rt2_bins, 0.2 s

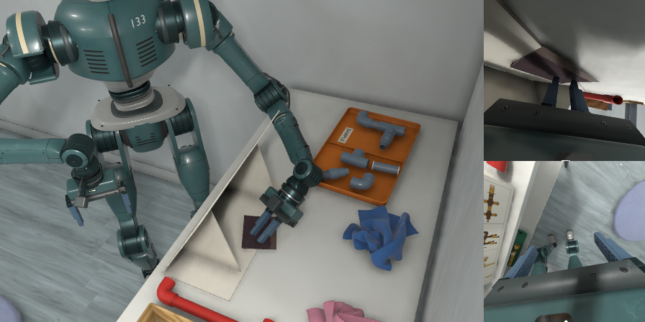R 393 -136 911, 0 0 -100, 0 -100 0, 110. L 501 231 799, 25 -76 -60, 95 32 -1, 22. Base. Camera 1223 35 1726, -73 17 -66, 29 96 -7

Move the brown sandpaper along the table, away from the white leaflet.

0 128 128 128 128 128 128 0 128 130 128 128 128 128 205 128 128 128
